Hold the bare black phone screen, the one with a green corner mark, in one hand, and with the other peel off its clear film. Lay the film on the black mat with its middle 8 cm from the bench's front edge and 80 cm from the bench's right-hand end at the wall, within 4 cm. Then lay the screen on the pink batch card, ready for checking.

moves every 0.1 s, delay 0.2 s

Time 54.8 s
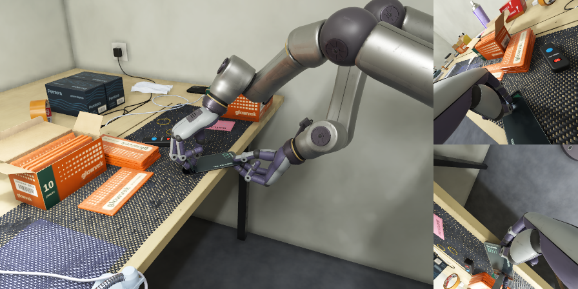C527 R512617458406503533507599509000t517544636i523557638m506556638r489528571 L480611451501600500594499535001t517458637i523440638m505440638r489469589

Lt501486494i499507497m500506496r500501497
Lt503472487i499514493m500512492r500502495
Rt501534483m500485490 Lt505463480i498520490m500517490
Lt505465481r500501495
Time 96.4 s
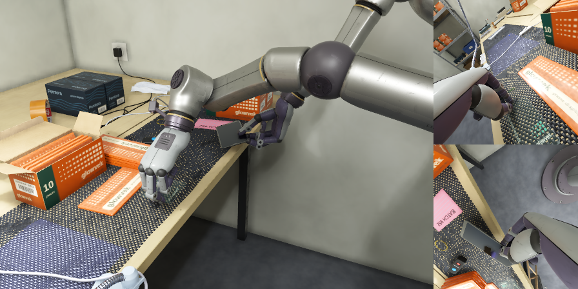C527 R515603471405532494532595502000t516544636i523557638m505557637r489528571 L466611412497600501542500591000t517456636i523443638m505444637r489472570

L501501501493500503500t500501500i500499500m500499500
L502502502492500504500i500499500m500499500
L502503501492500504500t500502500i500498500m500498500
L501503499494500503500t500503500i500497500m500498500
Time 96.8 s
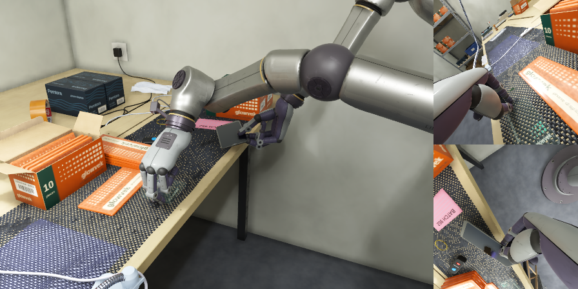C527 R515603471405532494532595502000t516544636i523557638m505557637r489528571 L466611413495600496542505590000t517457637i523442638m505443637r489472570

L501503498497500501500t500506500i501490501m500493500r500500503
L500502496t500514500i501488499m500487500r500499510
L499502495t499523500i502480499m500483500r500499510
L498502495t499532500i502475497m500482500r500498510
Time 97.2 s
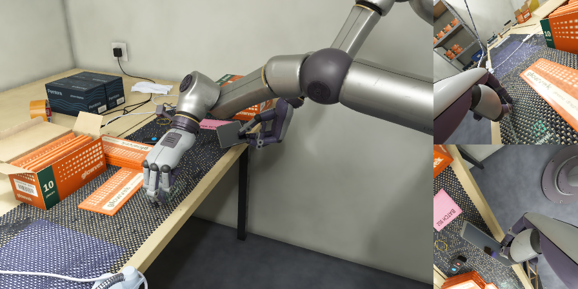C527 R515603471405532494532595502000t516544636i523557638m506557637r489528571 L466611413490599488542515589002t517458636i523439638m506440638r489472571

L497503494t498540500i503466497m500482500r500498508
R500500500 L496502493t499539497i504460497m500483500r500498507
Ri498474486m500489494 L499503497499500500500t501537495i502483501m500483500
R500500500 L500504497t503531494i500494503m500485500
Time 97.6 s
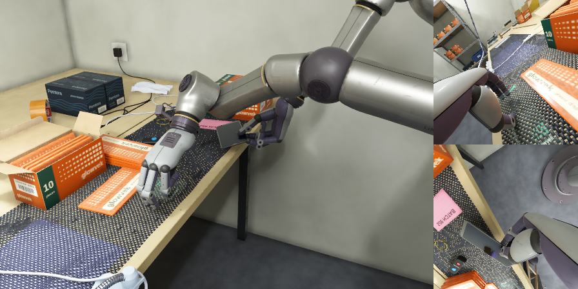C527 R515603470405532494532595502000t516544636i523557638m506557637r489528571 L465611411490599488542515590052t517484635i526413635m506417638r489471584

L499503497t503518496i500502504m500490500
L499502497
L499500497t501501501
L498500497t498482506
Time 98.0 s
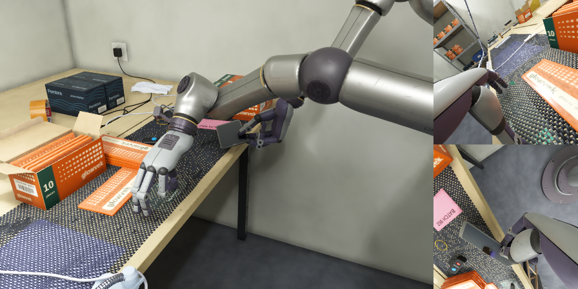C527 R515603470405532494532595502000t516544636i523557638m506557637r489528571 L465611410491599488542515590105t519524630i527395637m506398638r489469588

L498500497t497478507
R500500501 L499500496t498479505
L499502496t499488503i500501500m500501500
L499503497t500484503i500505500m500505500r500501497
